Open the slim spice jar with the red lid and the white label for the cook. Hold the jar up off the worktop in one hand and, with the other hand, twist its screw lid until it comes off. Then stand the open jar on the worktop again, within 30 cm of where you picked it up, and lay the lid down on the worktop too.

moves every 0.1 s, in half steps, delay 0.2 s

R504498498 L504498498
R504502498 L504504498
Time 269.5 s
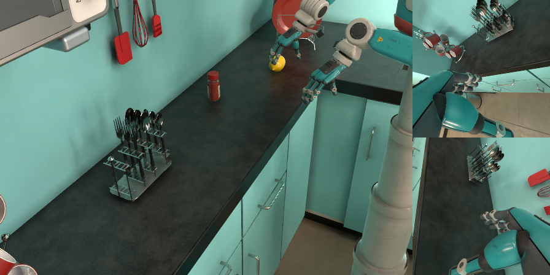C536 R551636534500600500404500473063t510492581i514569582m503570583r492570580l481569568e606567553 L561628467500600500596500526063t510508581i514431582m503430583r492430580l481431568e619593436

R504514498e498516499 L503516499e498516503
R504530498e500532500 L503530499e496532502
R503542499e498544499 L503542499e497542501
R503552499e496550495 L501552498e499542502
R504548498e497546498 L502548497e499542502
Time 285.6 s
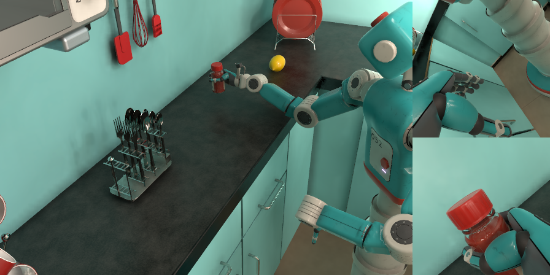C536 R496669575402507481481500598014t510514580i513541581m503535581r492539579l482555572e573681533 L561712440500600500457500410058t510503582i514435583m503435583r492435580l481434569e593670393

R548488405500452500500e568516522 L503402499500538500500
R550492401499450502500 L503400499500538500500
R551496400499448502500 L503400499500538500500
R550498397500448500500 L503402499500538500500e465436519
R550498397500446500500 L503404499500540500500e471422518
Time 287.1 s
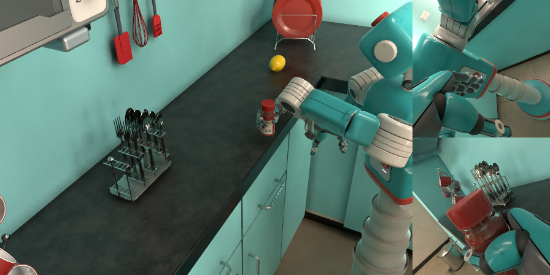C536 R536667497495507400400499505014t510514580i514541581m503535581r492539579l482555572e604689536 L562648440500600500400500494058t510504582i514435583m503435583r492435580l481434569e581619408

R547500393501448498500t502518496i500492498m500498500 L504498498500538500500e510472534
R549500394501448498500 L504500498500540500500e507480527
R549500394500448500500 L504500498500538500500e504486524
R549500394498450499500i500491497m501496498 L503500499500530500500
R549500392501450498500 L503500499502522501500e502496513
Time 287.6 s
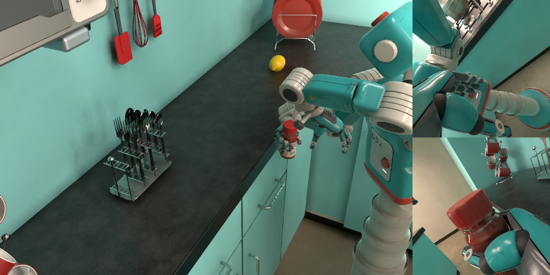C536 R550667470540508409408500460015t510514580i514542581m502536582r492539579l482555572e595691532 L562646440500600500404500529058t510504582i514435583m503435583r492435580l481434569e585608417

R549500392501448498500 L504500498502512501500
R549500394500450500500
R542500413500460500500
R531500437501470498500i500493498m500497499r500496499
R519500465501484498500
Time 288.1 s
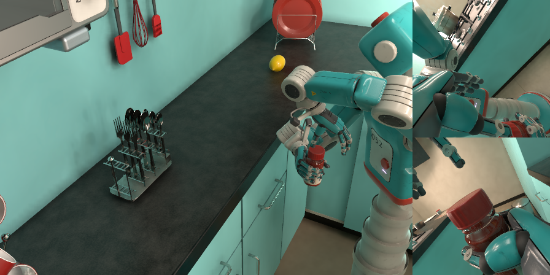C536 R563667444576507435435499424014t510514580i514541581m503535581r492539579l482555572e580693516 L562646440500600500409500542058t510504582i514435583m503435583r492435580l481434569e586606420

R508500486500494500500 L503498502
hold
hold
L503500499
hold
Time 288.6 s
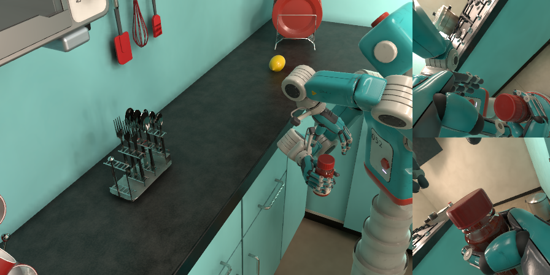C536 R566668438582507443443500418014t511514580i514541581m503536582r492539579l482555572e577692509 L562646440500600500409500541058t510503582i514435583m503435583r492435580l481434569e586606420

hold
R502500501 L505500499
hold
hold
Ri499493499r500495498l501500500
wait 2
Ri500491498r500496498l500501500 L502512501t500498500m500501500r500503500l500502501
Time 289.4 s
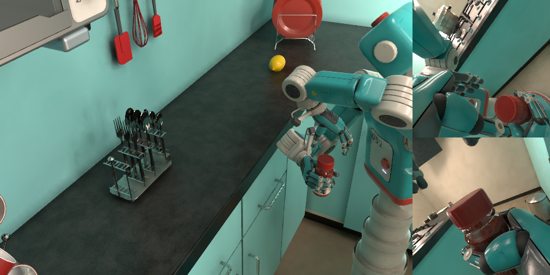C536 R566668438582507443443500418014t511514580i514541581m503536582r492539579l482555572e577692509 L562646440500600500409500541058t510504582i514435583m503435583r492435580l481434569e586606420

L499524502t500489501i500505501m500503500e480524490
L498536503t500497500i500501500m500501500e473532486
Rm500497499r500497499 L499540502t500488501i500506501m500504500e476532486
L502534501t500501500i500498500m500501500e481528489
L504524500t500490500i500504500m500504500e486522492
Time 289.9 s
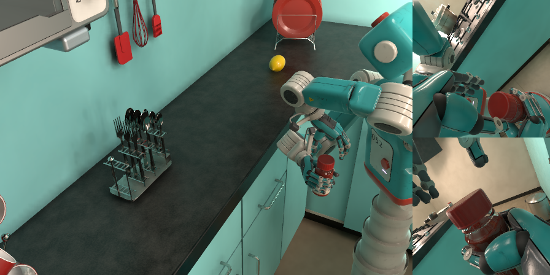C536 R566668438582507443443500418015t511514580i514542582m503536582r492539579l482556572e577692509 L561651440500600500409500541050t510497583i514438584m503437583r492437580l481436570e584609418

L504512500t500502499i500498499m500501500e490514497
Lt500491499i500505500m500503500
Lt500509499i500498499m500498500
Rt501517497
Lt500511499i500497499
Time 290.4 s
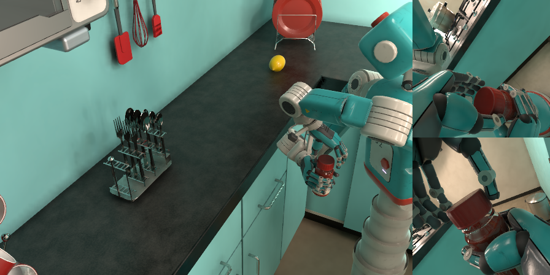C536 R566668438582507443443500418015t511514580i514542582m503536582r492539579l482556572e577692509 L561656440500600500409500541042t510492583i514440583m503440583r492437580l481436570e581613416

Rt502524493i499487496m500495498 Lt500499500i500504500m500505500r500505500l500504502
Rt502527491i499486495r501496499 Lt500496500m500505500
Li500505500m500505500r500505500l501504501
Ri500486495m500494497r501495498 Lt500497500i500504500m500505500r500505500l501505501
Lt500496500i500504500m500505500r500505500l500505500
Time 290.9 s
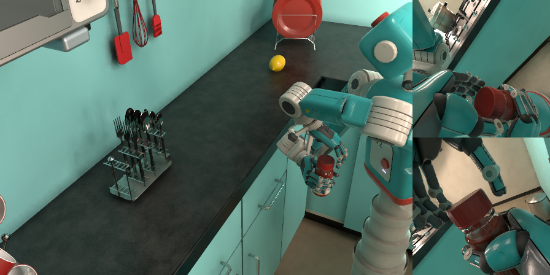C536 R566668438582507443443500418014t511515580i513542581m503536582r492539579l482556572e577692509 L561656440500600500409500541046t510498582i514442583m503442583r492441580l481439571e581613416

Li500505500m500505500r500505500l500505500
Rt501525492i501488497 Lt500497500i500505500m500505500r500505500l500504500
Lt500496500i500505500m500500499r500505500l500505500
Lt500495500i500503500m500502500r500505500l500505500
Lt501481496i500509498m500505498
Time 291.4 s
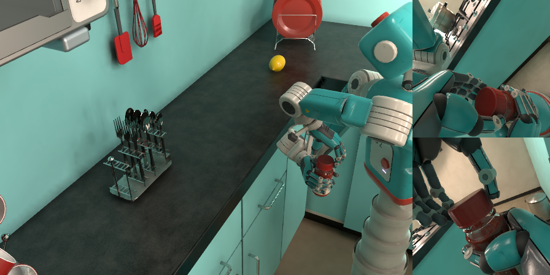C536 R566668438582507443443500418013t511515580i513541581m502535581r492539579l482556572e577692509 L561656440500600500409500541036t510494582i514448583m503447583r492448580l482447572e581613416

Lt503469491i500516496m500510498
Ri499486495m501496498r500496499 Lt504466488i499519495m500511497
R503498499502504501500 L503498499500494500500t504466486i499521494m500514496r500506499l500502500
R501498498502512501500 L503498499500480500500i499522493m501515496l500504500
R501500498500522500500i501488496m500496499r500495498l499499500 L504500500500462500500
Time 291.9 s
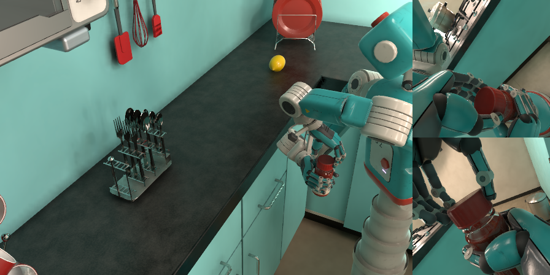C536 R566668438582507443443500418013t510515580i513541581m503535581r492539579l483556572e577692509 L561656440500600500409500541032t510490582i514449583m502447583r492452580l482452572e581613416

R499500497500532500500 L504500500500446500500t506466486r501506499e498514480
R499500497502536501500 L504498500500436500500t509465485i497519494
R499498497502538501500t503525491i499491498m500495498e534516497 L506498501500432500500t514464485m499515496r501507498
R500498496500540500500 L506498501500432500500t520464485i496516495
R499500495500542500500t504526491i499494499m500496499l500498500 L505498503499432502500t523464485i496514495r500510497e510516464
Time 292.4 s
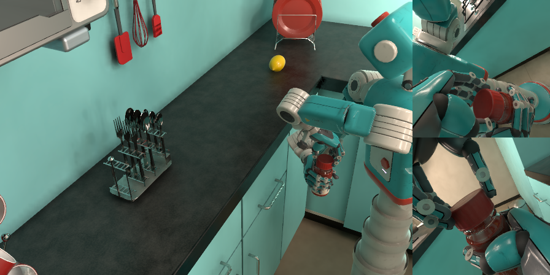C536 R565668437569507428428500431013t509515580i515540580m503535582r492538579l482556572e581694511 L561656440500600500400500506030t498490581i517453583m505448583r492451581l482455572e582615412

R499500495500540500500i499492498m500497499e536510491 L504498505501430503500e509528454
R499498497500540500500t504525492i499490497l500498500e533508492 L503500502502430501500e512534453
R498498499500536500500e532508489 L503500499500438500500t504465485i498521493m500514496r501502500e513530459
R499498502500528500500m500495498r501496499l500498500 L504498500500452500500t498468486
R500498504500518500500e517504491 L504498500500470500500t496468486i500523492r501501500e507514481
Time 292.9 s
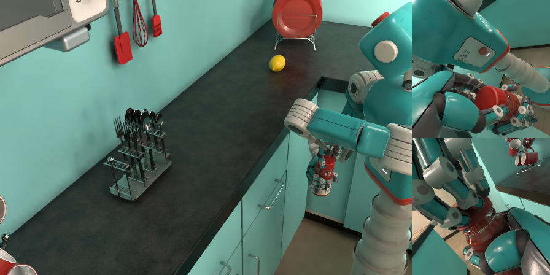C536 R563668435537507407407500463013t509515580i514541581m503535582r491538578l482555572e592698510 L562656441500600500418500443029t520488582i514449583m502449583r491457579l482455572e585619402

L503500499499486502500t495468486r501502500
Rl500497500
Lt495468486
hold
Rt503524493i500491498l500498500 L504500500497498501500t494469487i498521493r501504499
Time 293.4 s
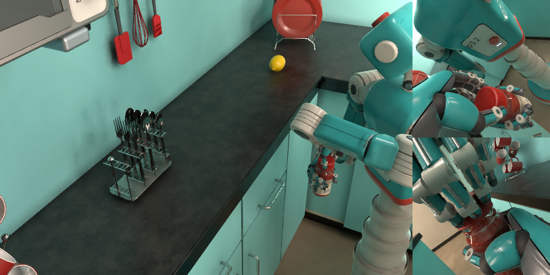C536 R562668435527507404404499473013t510515580i514541581m502535582r492538579l482553571e596699508 L562656441500600501430501428029t518489582i515450583m502449583r491456580l482455572e587623397

Rt503521494i500493498m501496498 L503500502497480501500t494470489i498519494m502513496e503510490
Rt503520495m501497498 L503500502499456502500t494472490i498517495m502512496r502504499
Rt502519496i500494499m501497499 L502500501499426502500t496472491i499516496m501511497
Rt502518496m500498499 L502500501499404502500t499473492i499514497
Rt501517497m500498500 L502500504500394500500t501473492r502505498e558482469
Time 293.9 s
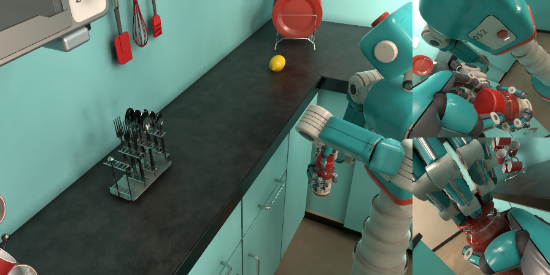C536 R562668436527507404404500473013t511515580i514541581m503535581r492538579l482551571e596699508 L562656441500600501448500414031t509491582i514451582m503448583r491454581l482455572e589624394

Rr500497499 L502500504500392500500t502474493
Rt501517496 L500500504497390501500i498513497m500511497
Rt501517496 L498500503497390501500t503474493r501504499
R501498503 L498500503499392502500e537456513
L500500504500396500500e521460520
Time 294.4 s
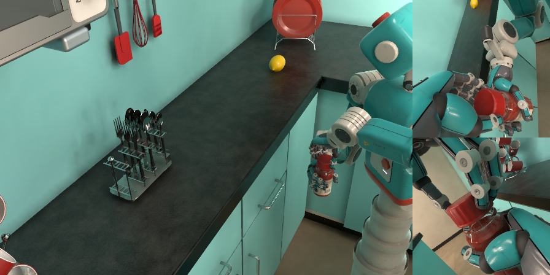C536 R563668435527507404404500473015t511514581i514543582m503536582r492538579l482551571e596699508 L562656442500600500541500409032t508491582i515451583m503448583r492453580l482455572e604619388

L501500503500394500500e499470525
L499500502500392500500e476478528
L497500501499390502500e459480538
L497500501500388500500
L497498501500388500500e456468569
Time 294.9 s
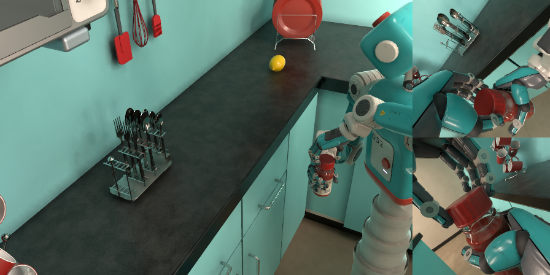C536 R563668435527507404404500473015t510514581i514543582m503536582r492538579l482551571e596699508 L562656442500600500596500472032t509491582i515451583m502448583r492453580l482455572e607610393

L500498500500390500500
Rt501516497i499492498m500497498l501499500 L501500498500390500500t503475493
L501498498500394500500
L501498498499412502500
Rt502521494i499488496m500494498r500500501l500497501 L501498498499434502500e471508529
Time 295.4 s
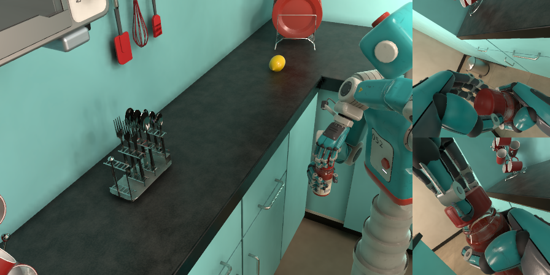C536 R562668436527507404404499473015t510514581i514542582m503535582r492538579l482551571e596699508 L560656442500600500568500573032t510491582i515451583m502449583r492453580l482455572e597602410

L503494499500462500500
L503486499
Rr500498499 L503476499
L504468500
L503468499t499475493m501510497
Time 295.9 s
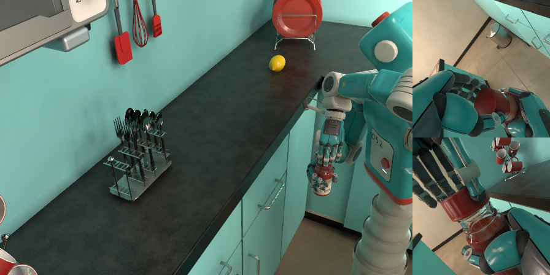C536 R562668436527507404404499473013t511514581i513540581m502534582r492539580l482550572e596699508 L560654442500600500533500594032t511491582i514451583m502449583r492454580l482455572e592602417

L503474499
L502486501
L502494501
hold
hold
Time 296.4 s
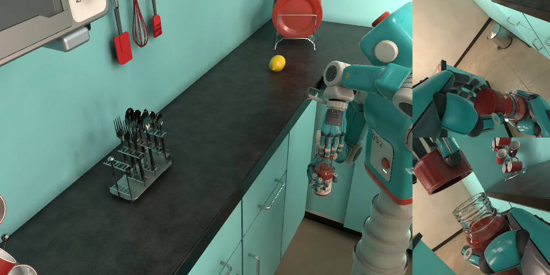C536 R562668436527507404404500473013t511514581i513540581m502534582r492538579l482550572e596699508 L560648442500600500534500594032t511491582i514451583m502449583r492454580l482455572e595600417

R488498521500502500500e481496524
R470498543500504500500e471490548
R448500567500508500500e465480570
R434500584500510500500e467468587 L501500503500502500500
R427500594500510500500e470456594 L486500515500512500500
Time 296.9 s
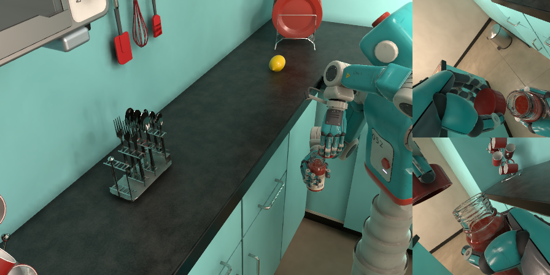C536 R559668440525507404403500475013t511514581i513540581m502534582r492538579l482550572e593698513 L560648441500600500534500594032t511491582i514451583m502449583r492454580l482455572e595600417

R430500598500508500500e477446593 L467500532501526503500
R435500601500510500500 L444502551501542503500
R441498602500510500500 L430506563501556503500
R448500606501510498500e514452555 L422518568501562503500
R456498609500510500500e525484524 L423532566501562505500
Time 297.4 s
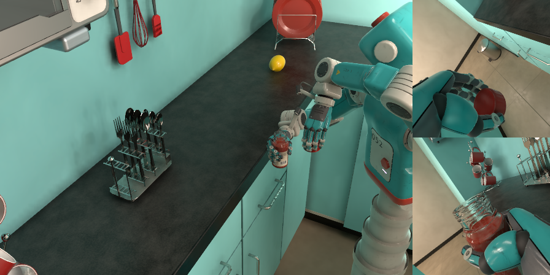C536 R540668464517507402401500483013t511514581i513540581m502534582r492538579l482550572e587686537 L553648448499600500550500587032t511491582i514451583m502449583r492454580l482455572e591602420

R468498612500510500500 L428546562501562505500
R476500614500508500500 L432554559500564504500e445570518
R482502613500508500500 L436560557500564504500e442588512
R486504608498508499500 L437566555501562505500e449598511
R489510601498508499500 L441566551500562507500e461596514
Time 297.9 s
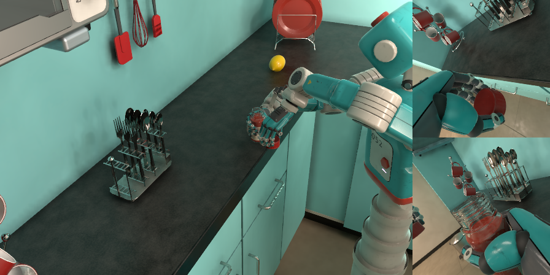C536 R527668497507508401400500493013t511514581i513540581m502534582r492538579l482550572e593680545 L531659467497600502591503541032t511491582i514451583m502449583r492454580l482455572e578613428

R490516592500506500500 L446566547499562506500e471598522
R490528571e488496500 L453566544499562506500e482596526
R494540550500502500500e479504492 L459566538499562506500e490586532
R495544527 L467564527497562505500t499475493i498513496m502510497
R500540512 L477562519497558505500
